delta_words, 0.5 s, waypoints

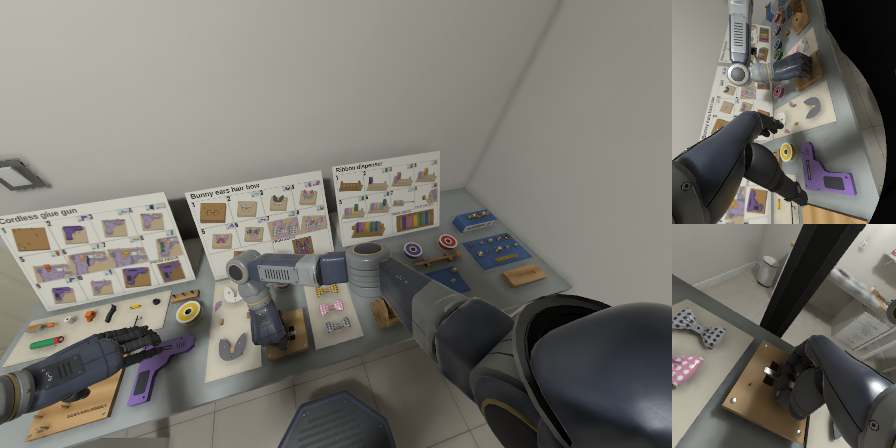R -140 667 201, 16 99 3, 28 -2 -96, 0, tips 18 38 106, 19 51 109, 6 45 63, -10 43 55, -22 42 51. L -413 509 94, -23 95 21, -75 -4 -66, 96, tips 15 12 123, 21 -106 124, 4 -106 125, -13 -107 122, -28 -104 102. Base. Camera 688, 0 73 69, 100 0 0

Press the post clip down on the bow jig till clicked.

R left 2 up 3 tipleft 1 open 1t500495500i499505501m500500500r500500501l500500500 L down 1t500500500 B501500500
